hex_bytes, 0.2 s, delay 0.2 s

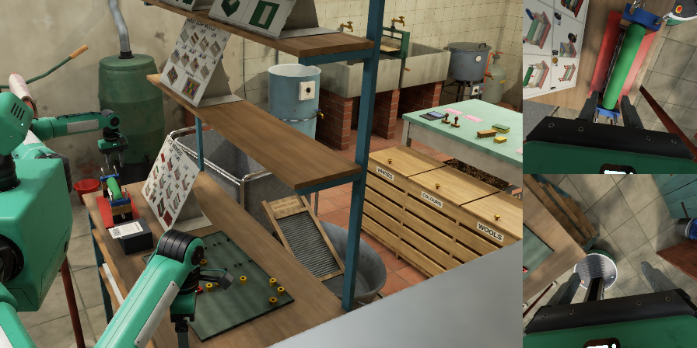R -159 771 811, 0 100 0, 5 0 -100, 110. L -620 895 1915, -1 100 0, -84 -1 -54, 40. Base. Camera 1957, 0 44 90, 100 0 0

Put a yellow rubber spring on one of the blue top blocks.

800800800800800800000A767FC8187F480071FABF800800800
